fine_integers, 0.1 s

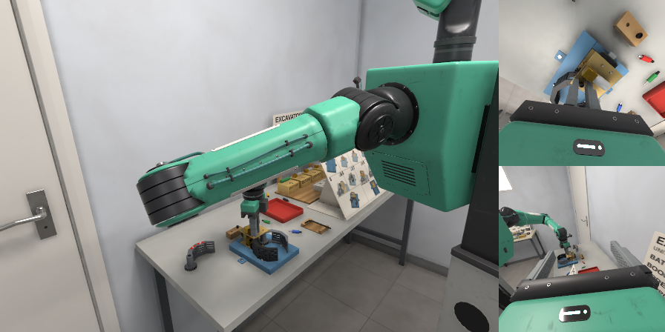R 582 -147 435, -7 100 -7, 100 7 5, 110. L 363 365 82, 0 -2 -100, 72 -69 1, 14. Base. Camera -344 689 546, 87 -39 -30, -42 -91 -5
58245,-14666,43502,-11785,-13339,-11625,11000,36296,36518,8247,28738,12312,-98,1377,0,0,0

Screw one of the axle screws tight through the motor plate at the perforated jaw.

58254,-14669,43496,-11777,-13337,-11634,11000,36302,36515,8215,24816,19046,-187,1377,-8,-23,-2
